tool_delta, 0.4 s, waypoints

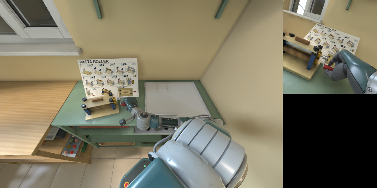R -118 547 361, -47 78 41, -22 -56 80, 4, tips 16 34 124, 15 61 125, 7 45 63, -10 43 56, -22 42 51. Base. Head -39 50. Camera 619, 0 77 64, 100 0 0

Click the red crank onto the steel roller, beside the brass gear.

R508500503500499499496t502519493i503481493m500500500r500500500l500500500 B500500499
